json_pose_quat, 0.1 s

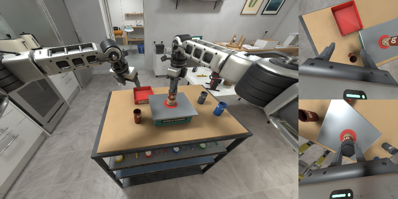R 583 -28 220, 0 0 -100, 91 -41 0, 35. L 554 194 231, 43 -10 -90, -23 -97 0, 79. Base. Head 11 40. Camera 123 16 513, 75 14 -64, 18 -98 0
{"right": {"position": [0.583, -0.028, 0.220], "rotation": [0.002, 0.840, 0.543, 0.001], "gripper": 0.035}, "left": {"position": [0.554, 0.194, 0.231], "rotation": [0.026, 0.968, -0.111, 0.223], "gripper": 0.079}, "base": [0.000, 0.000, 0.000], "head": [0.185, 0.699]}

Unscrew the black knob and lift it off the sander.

{"right": {"position": [0.584, -0.030, 0.220], "rotation": [0.001, 0.694, 0.720, 0.002], "gripper": 0.025}, "left": {"rotation": [0.026, 0.968, -0.110, 0.222]}}
